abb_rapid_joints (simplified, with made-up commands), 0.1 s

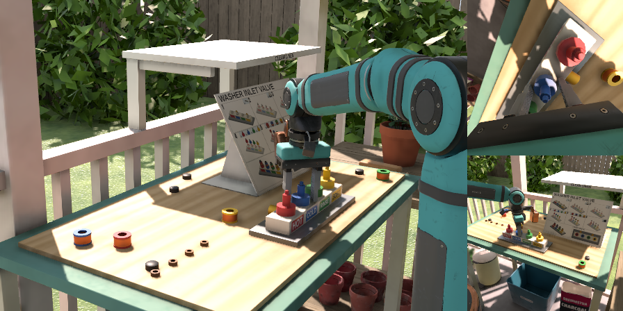R joints 16 -2 106 0 76 0, 604 -160 72, 0 0 -100, 29 96 0, 52. Base. Camera -384 609 517, 83 -49 -27, -51 -86 2
MoveAbsJ [16.4,-2.3,106.3,-0.1,75.9,0.3], v10, fine, tool0;
g_MoveTo 52.0;
Set_base [0.0,0.0,0.0];

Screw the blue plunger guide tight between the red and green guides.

g_MoveTo 39.0;
Set_base [0.0,0.1,0.0];
